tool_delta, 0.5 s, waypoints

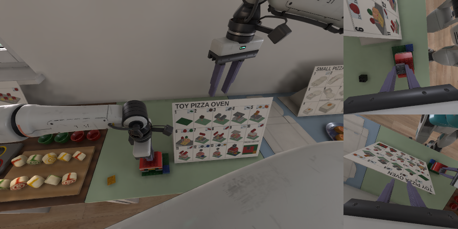R 171 264 335, 0 100 -1, -94 0 -33, 44. L -94 485 188, 0 100 0, 9 0 -100, 30. Base. Head -20 50. Camera 581, 0 77 64, 100 0 0

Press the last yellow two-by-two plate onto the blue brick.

R500500500 L498500487500500500514 B500500500 E501500
